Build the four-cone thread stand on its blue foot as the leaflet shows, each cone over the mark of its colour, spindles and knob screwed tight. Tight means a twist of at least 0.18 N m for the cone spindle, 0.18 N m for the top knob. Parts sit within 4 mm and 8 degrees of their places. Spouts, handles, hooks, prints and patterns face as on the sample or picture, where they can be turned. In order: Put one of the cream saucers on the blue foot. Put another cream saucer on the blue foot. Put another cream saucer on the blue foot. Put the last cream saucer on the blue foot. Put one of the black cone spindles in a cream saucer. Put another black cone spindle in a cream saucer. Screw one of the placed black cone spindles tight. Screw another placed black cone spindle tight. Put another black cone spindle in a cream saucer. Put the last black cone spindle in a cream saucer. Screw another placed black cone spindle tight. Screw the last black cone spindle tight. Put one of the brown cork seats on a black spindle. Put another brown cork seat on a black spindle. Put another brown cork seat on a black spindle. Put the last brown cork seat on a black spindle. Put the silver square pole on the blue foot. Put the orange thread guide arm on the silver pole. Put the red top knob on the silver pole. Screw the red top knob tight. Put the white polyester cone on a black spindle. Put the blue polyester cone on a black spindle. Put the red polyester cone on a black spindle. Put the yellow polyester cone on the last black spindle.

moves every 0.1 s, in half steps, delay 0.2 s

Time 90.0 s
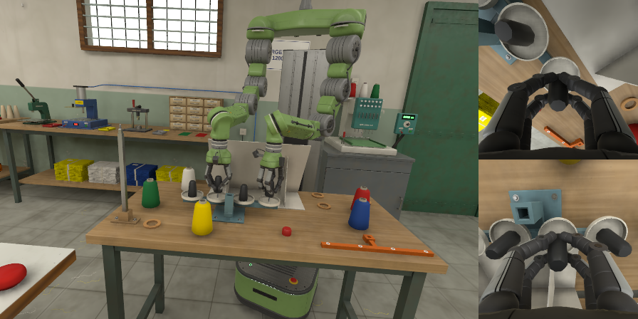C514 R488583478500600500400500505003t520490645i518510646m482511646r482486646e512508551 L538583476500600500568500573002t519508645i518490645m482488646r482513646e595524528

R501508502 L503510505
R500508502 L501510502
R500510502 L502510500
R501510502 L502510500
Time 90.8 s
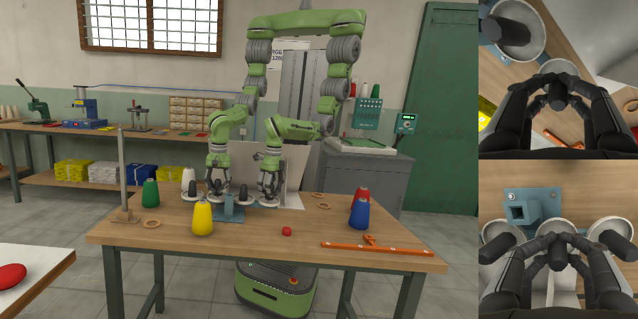C514 R488587478500600500400500505003t520490645i518510646m482510646r482486646e512509550 L538587476500600500568500573002t519508645i518490645m482488646r482513646e595525528

R501508502 L502508500
R500506502 L501506502t499492496i500515493m500517492r500481492
R501498502 L502496500t499490494i500518491m500520490r500479490
Lt499489495i500519491m500521490r500478490
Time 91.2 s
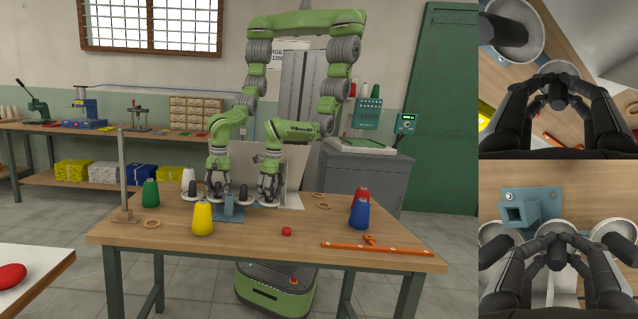C514 R488589478500600500400500505003t520490645i518509646m482510646r482486646e512509550 L538589476500600500568500573003t520509645i518490645m482488646r482513646e595525528

Lt499489495
L504496501
hold
hold
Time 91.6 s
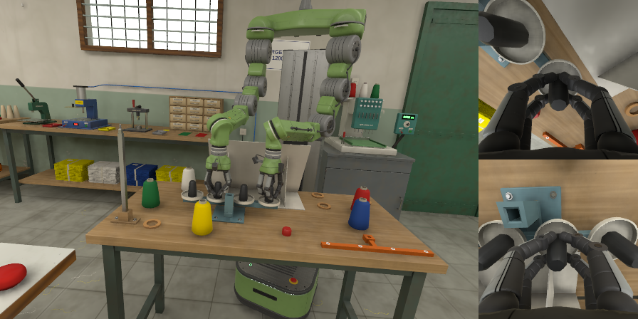C514 R488589478500600500400500505003t520490645i518509646m482510646r482486646e512509550 L538589476500600500568500573002t520508645i518490646m482488646r482513646e595525528

R502500500500500502500 L504500499500500502500t499488493i500521489m500523488r500476488
R500502500500506502500 L507500498500506502500
R500502500500542500500 L505502497500542500500t499489495i500519491m500520490r500478490
R500502500500582500500 L505502497500584500500t499488494i500521489m500523488r500476488
R500502500500602502500 L505500497498606500500
